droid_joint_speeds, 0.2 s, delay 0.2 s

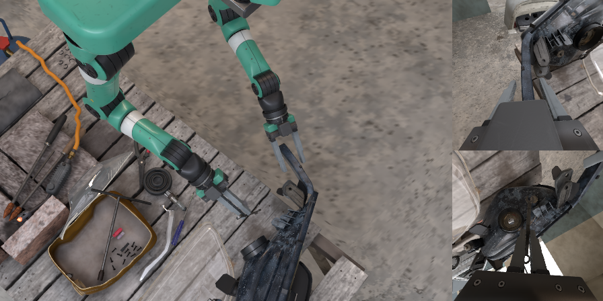R joints -7 -19 112 7 -38 31, 362 -138 1013, 80 17 -57, 20 82 53, 8. L joints -18 -15 97 2 -33 -1, 349 81 947, 72 -25 -65, -31 -95 2, 50. Torso joints 474. Base. Camera 650 -521 2559, -26 28 -92, 72 70 1

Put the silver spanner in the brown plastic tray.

[0.48, -0.17, 0.03, 0.54, 0.08, -0.03, 1.00, 0.04, -0.31, 0.75, 0.07, -0.40, -0.06, 0.38, 0.000, 0.000, 0.000, 0.00]
